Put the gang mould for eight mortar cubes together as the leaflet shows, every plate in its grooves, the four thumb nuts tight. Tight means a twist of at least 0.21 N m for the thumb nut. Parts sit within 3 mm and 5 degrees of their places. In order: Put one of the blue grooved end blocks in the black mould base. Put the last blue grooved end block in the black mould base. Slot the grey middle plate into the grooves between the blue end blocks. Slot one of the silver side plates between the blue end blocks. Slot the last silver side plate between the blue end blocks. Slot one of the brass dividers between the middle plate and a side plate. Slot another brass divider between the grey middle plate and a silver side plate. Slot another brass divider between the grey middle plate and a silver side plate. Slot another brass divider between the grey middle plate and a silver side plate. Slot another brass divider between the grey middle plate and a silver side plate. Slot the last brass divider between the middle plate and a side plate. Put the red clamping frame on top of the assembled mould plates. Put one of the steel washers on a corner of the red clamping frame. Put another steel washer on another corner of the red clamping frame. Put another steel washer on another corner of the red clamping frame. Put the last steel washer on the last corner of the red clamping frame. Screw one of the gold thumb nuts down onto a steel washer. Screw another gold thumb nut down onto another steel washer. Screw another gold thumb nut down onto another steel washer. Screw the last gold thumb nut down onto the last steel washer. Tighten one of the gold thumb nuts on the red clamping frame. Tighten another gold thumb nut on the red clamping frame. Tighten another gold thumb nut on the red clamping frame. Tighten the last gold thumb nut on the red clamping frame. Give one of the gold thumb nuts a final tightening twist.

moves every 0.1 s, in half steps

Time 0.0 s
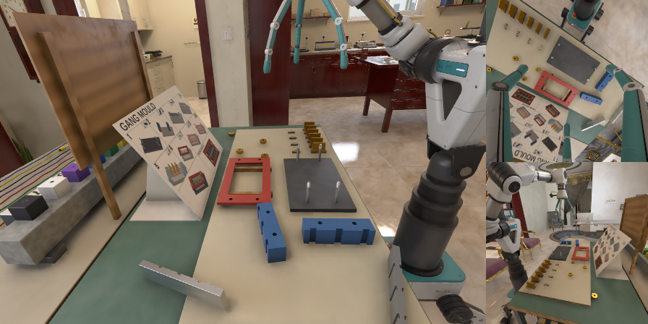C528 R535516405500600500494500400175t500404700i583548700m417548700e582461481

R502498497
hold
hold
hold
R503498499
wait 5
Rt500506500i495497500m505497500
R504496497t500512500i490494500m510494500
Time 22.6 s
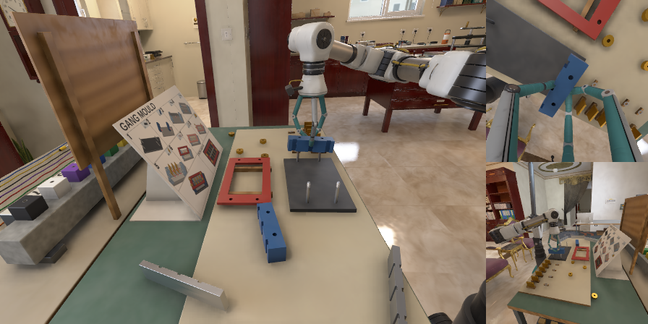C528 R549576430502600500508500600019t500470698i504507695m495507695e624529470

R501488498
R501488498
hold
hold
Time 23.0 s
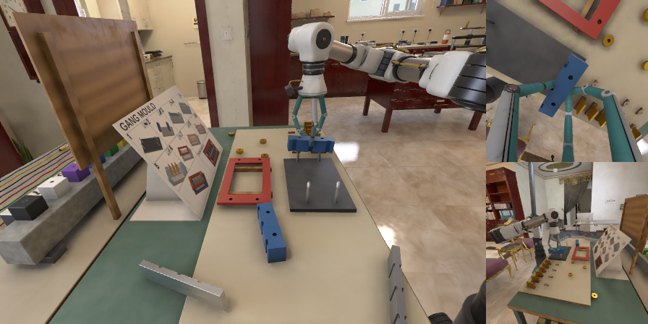C528 R549576430502600500508500600019t500470698i504507695m495507696e624528470

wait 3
R498490499
R497492501499502502500
R497492496
R499492493
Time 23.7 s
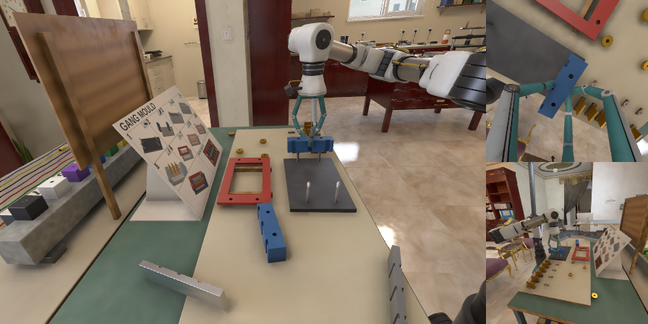C528 R549577431501600500508500600019t500470698i504507695m495507696e624528470

R505490491
R506488497
R504488500
R502488497
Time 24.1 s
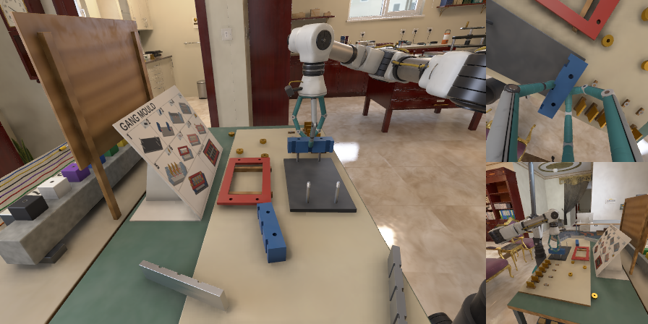C528 R549577430501600500508500600019t500470698i504507695m495507696e624528470

R498488492
R500488491
R506488494
R505488496
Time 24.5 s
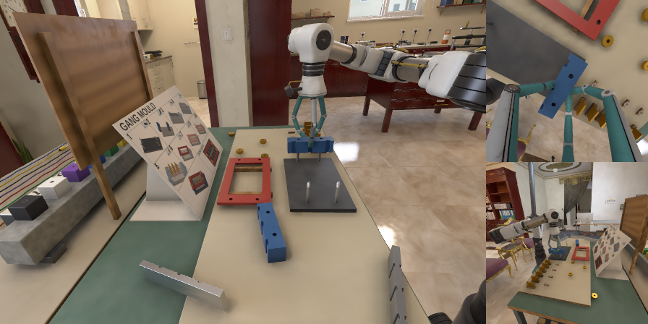C528 R549577430501600500508500600019t500470698i505507695m495507696e624528470

R499488497
R497488498
R497492496
R502496497
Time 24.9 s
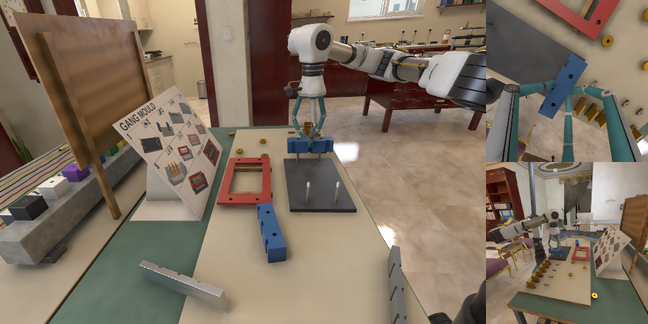C528 R549577430502600500508500600019t500470698i504507695m495507696e624528470

R503500495
R502502497
R502504497
R502504497
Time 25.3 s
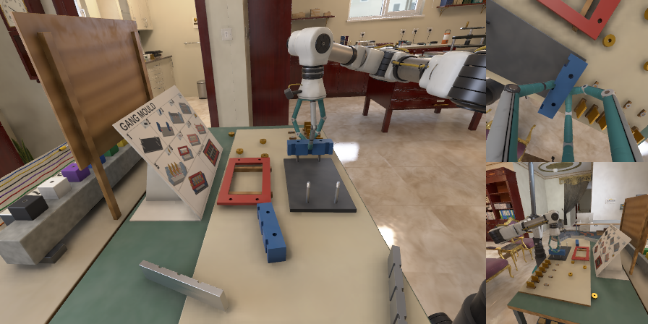C528 R549579430501600500508500600019t500470698i504507695m495507696e624528470

R502504497
R502504497
R502504497
R502504497
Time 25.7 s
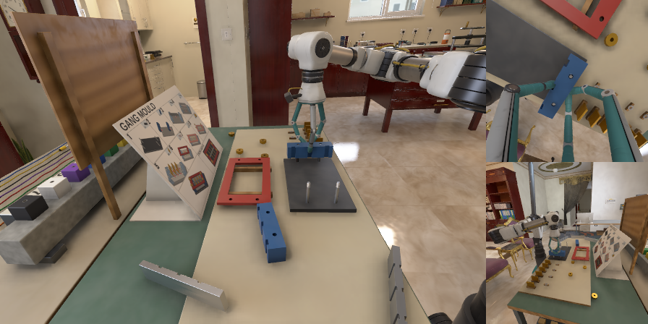C528 R549582430501600500508500600019t500470698i504507695m495507696e625528470

R502502497
R502502497
R502502497
R502504497
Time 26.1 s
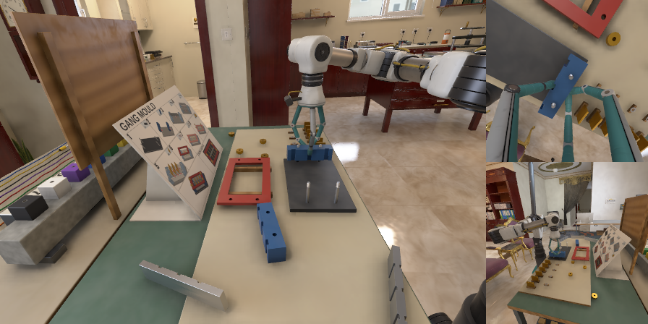C528 R549584430501600500508500600019t500470698i504507695m495507696e626528470

R502504497
R502504497
R502502497
R502500497
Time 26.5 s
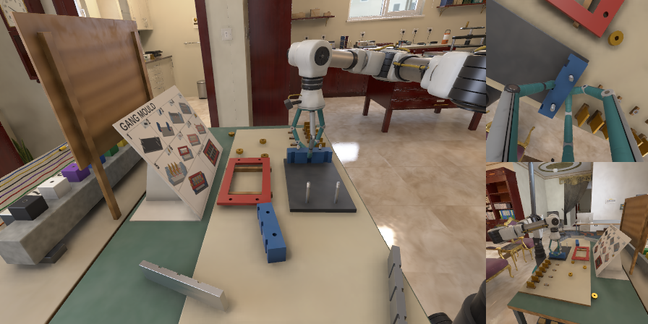C528 R549586430501600500508500600019t500470698i504507695m495507696e626528470

R502500497
R502498497
R502496497
R502494497
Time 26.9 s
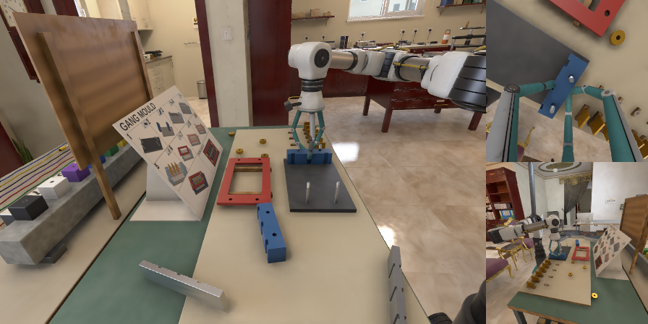C528 R549588430501600500508500600019t500470698i504507695m495507696e627528470

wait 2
R502502497500500500500t500533488i491482493m511483492
R502500497t500508498i498495499m502495499
Rt500499500i501500500m499500500
Rt500498500i501500500m498500500
